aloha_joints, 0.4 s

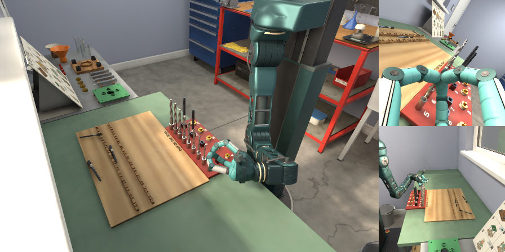R joints -61 11 105 -91 -92 154, 391 113 100, 33 -95 0, -95 -33 0, 3, tips 0 -12 137, 7 4 137, -8 4 137. Torso joints 471. Base. Camera 783 583 657, -44 -67 -60, -84 54 1
[-1.070, 0.196, 1.827, -1.585, -1.608, 2.687, 0.02, 0.000, -0.012, 0.137, 0.007, 0.004, 0.137, -0.008, 0.004, 0.137, 0.471, 0.000, 0.000, 0.000]

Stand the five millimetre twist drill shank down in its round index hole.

[-1.071, 0.180, 1.770, -1.583, -1.609, 2.759, 0.00, 0.000, -0.007, 0.134, 0.003, 0.001, 0.133, -0.004, 0.001, 0.133, 0.471, 0.000, 0.000, 0.000]
